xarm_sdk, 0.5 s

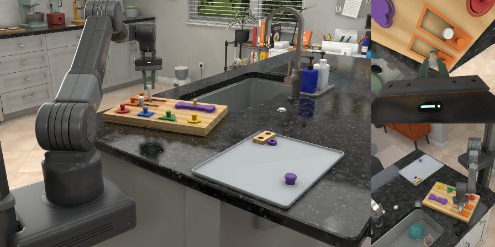R 597 490 96, 0 0 -100, -91 42 0, 22. Base. Camera -248 -881 531, 56 75 -35, 80 -60 -1
arm.set_servo_cartesian([596.5, 490.1, 96.1, 179.9, 0.2, -115.1])
arm.set_gripper_position(172)
base.move(0.0, 0.0, 0.0)

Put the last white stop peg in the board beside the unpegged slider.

arm.set_servo_cartesian([596.7, 489.9, 69.2, 179.9, 0.2, -115.1])
arm.set_gripper_position(1)
base.move(0.0, 0.1, 0.0)
